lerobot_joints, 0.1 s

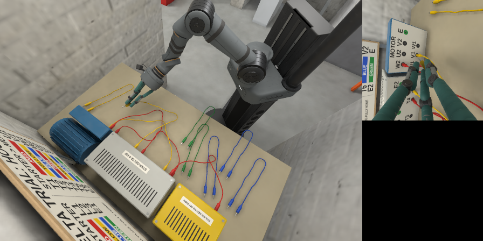R joints -47 76 49 112 -45 -55 -117, 707 25 129, 80 28 -53, 3 -90 -42, 16. Torso joints 816. Base. Camera 586 518 831, -13 -43 -90, -97 25 3
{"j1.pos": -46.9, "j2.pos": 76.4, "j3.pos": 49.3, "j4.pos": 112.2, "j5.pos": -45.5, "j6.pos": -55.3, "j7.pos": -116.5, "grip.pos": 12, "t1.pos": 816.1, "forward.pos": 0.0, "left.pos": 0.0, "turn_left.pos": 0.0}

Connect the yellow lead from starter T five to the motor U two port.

{"j1.pos": -37.8, "j2.pos": 66.5, "j3.pos": 50.2, "j4.pos": 104.9, "j5.pos": -58.1, "j6.pos": -57.3, "j7.pos": -106.9, "grip.pos": 0, "t1.pos": 816.1, "forward.pos": 0.0, "left.pos": 0.0, "turn_left.pos": 0.0}
